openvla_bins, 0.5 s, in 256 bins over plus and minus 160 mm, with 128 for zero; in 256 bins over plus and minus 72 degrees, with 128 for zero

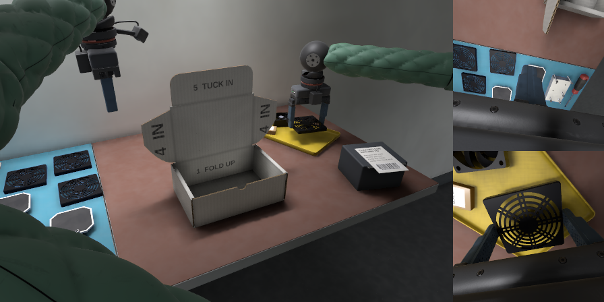R 257 -93 1038, 0 86 51, 97 -13 21, 97. L -240 -95 672, 1 86 51, 41 46 -78, 0. Base. Camera 1317, 0 -86 -50

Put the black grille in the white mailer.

128 126 127 128 128 128 220 128 128 128 128 128 128 1 128 128 128
